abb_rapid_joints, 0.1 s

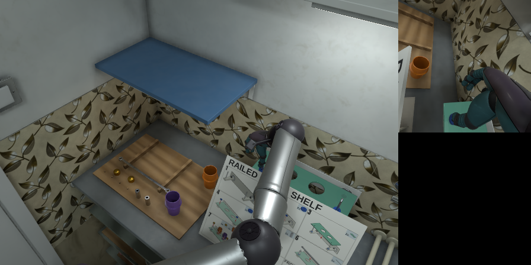R joints 36 74 78 52 -42 65 -50, 721 -13 1054, 0 0 -100, 53 85 0, 58, tips 15 12 125, 23 86 126, 6 83 125, -10 40 66, -21 39 60. Torso joints 741. Base. Camera 24 -288 1834, 59 44 -68, 60 -80 0
MoveAbsJ [36.3,73.5,77.9,51.5,-42.1,65.2,-50.3], vmax, fine, tool0;
g_MoveTo 57.6;
Set_thumb [15.3,12.2,124.6];
Set_index [23.3,86.3,125.6];
Set_middle [6.4,83.3,125.3];
Set_ring [-9.7,40.3,66.1];
Set_little [-21.1,38.8,59.7];
Set_torso [740.9];
Set_base [0.0,0.0,0.0];

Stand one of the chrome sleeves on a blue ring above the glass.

MoveAbsJ [31.6,75.3,76.8,54.1,-44.5,60.6,-46.8], vmax, fine, tool0;
g_MoveTo 38.7;
Set_thumb [15.3,22.2,124.6];
Set_index [23.3,75.3,125.6];
Set_middle [6.4,71.3,125.3];
Set_ring [-9.7,40.1,65.4];
Set_little [-20.9,38.8,59.8];
Set_base [0.0,0.1,0.0];
